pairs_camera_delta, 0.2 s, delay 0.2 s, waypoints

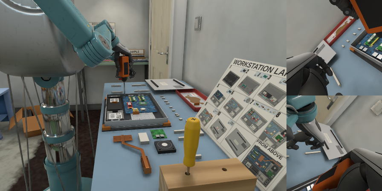R -102 -143 1019, 5 95 30, 77 -22 59, 36, tips 15 20 125, 21 70 125, 4 71 125. L -107 -100 1177, 0 95 30, -100 2 -7, 28, tips 16 -17 107, 16 -77 108, 6 -43 74. Base. Camera 348, 0 -95 -30

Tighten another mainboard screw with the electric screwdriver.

R: position x=+0 y=+10 z=+3 rotation rx=+0.0 ry=-0.3 rz=+0.1 grip=-15 thumb thumb_x=+1 thumb_y=+30 thumb_z=-9 index index_x=-1 index_y=-19 index_z=-6 middle middle_x=+0 middle_y=-10 middle_z=-3 | L: position x=+0 y=+0 z=+0 grip=-1 thumb thumb_x=+0 thumb_y=+0 thumb_z=+0 index index_x=+0 index_y=+0 index_z=+0 middle middle_x=+0 middle_y=-1 middle_z=-1 | base forward=+0 left=+0 turn_left=+0.0
